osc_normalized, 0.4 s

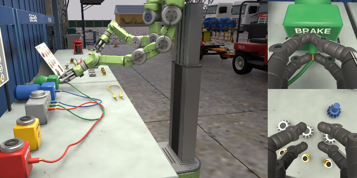R 492 -480 201, 62 16 -77, 25 -97 0, 16, tips 18 -16 147, 18 16 146, -18 16 147, -18 -16 147. L 748 -18 66, 88 0 -48, 0 -100 -1, 0, tips 18 1 144, 18 -6 148, -18 -8 145, -18 11 146. Base. Camera 604 1525 427, -21 -94 -28, -98 22 -1

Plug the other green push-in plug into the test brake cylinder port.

[0.000, 0.000, 0.000, 0.000, 0.000, 0.000, 0.76, 0.000, 0.000, 0.000, 0.000, 0.000, 0.000, 0.000, 0.000, 0.000, 0.000, 0.000, 0.000, 0.002, -0.002, 0.000, 0.000, 0.000, 0.000, 1.00, 0.000, 0.000, 0.000, 0.000, 0.000, 0.000, 0.000, 0.000, 0.000, 0.000, 0.000, 0.000, 0.000, 0.000, 0.000]
